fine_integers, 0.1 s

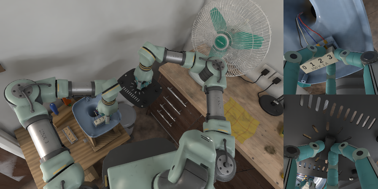R 509 -95 348, 0 2 -100, -93 -37 0, 7, tips 0 -21 146, 8 4 145, -1 6 141. L 398 104 279, -4 9 -99, 37 -92 -10, 19, tips 0 15 143, 17 -9 145, -17 -9 145. Base. Camera 27 130 1066, 50 -25 -83, -26 -96 13
50935,-9531,34782,-25928,17522,170,747,0,-2062,14616,796,388,14543,-75,569,14074,39790,10415,27914,-29873,-5758,287,1923,0,1472,14287,1669,-876,14466,-1698,-911,14453,0,0,0

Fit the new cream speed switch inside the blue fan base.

50884,-9550,34861,-25927,17527,151,1652,0,152,13505,-2398,-1303,11546,1677,-975,12295,39742,10424,28180,-29881,-5751,290,407,0,-290,13266,-1034,599,12650,998,499,12644,-7,3,-2
